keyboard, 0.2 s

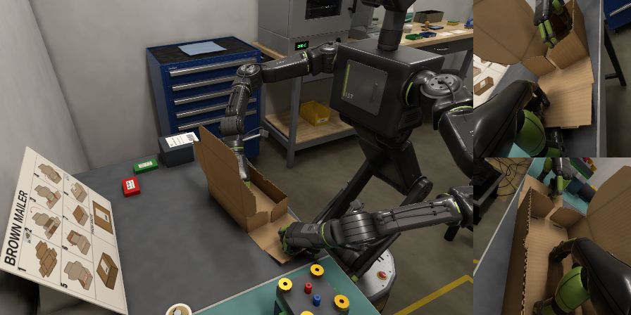R 1 671 782, 0 100 -1, 13 -1 -99, 78, tips 15 -1 124, 23 93 126, 7 91 125, -10 40 65, -22 40 58. L 141 686 555, -14 99 8, 83 17 -53, 25, tips 18 -19 106, 17 -75 107, 6 -44 74, -10 -40 66, -21 -39 60. Base. Camera 687, -2 56 83, 100 3 0

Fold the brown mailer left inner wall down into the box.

R> x1 L> a4 r2 w7 i1 x1 thumb -1 -1 0
